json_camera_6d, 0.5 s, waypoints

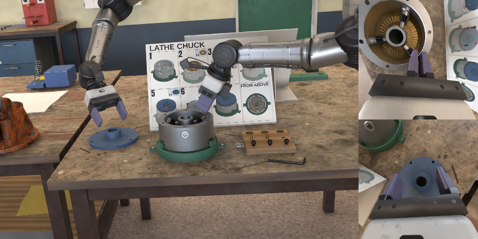R -214 -6 1288, 47 81 -35, -82 25 -52, 76. L 72 -41 1201, -37 81 46, 33 -35 88, 7. Base. Camera 499, -7 -94 -34
{"right": {"position": [-0.214, -0.006, 1.288], "rotation": [0.332, -0.532, -0.779, -0.815, 0.254, -0.521], "gripper": 0.076}, "left": {"position": [0.072, -0.041, 1.201], "rotation": [-0.866, -0.479, 0.139, 0.333, -0.347, 0.877], "gripper": 0.007}, "base": [0.000, 0.000, 0.000]}

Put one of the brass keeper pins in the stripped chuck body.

{"right": {"position": [-0.214, -0.006, 1.288], "rotation": [0.334, -0.531, -0.779, -0.814, 0.254, -0.522], "gripper": 0.076}, "left": {"position": [0.072, -0.040, 1.201], "rotation": [-0.864, -0.486, 0.134, 0.333, -0.350, 0.876], "gripper": 0.022}, "base": [0.000, 0.000, 0.000]}
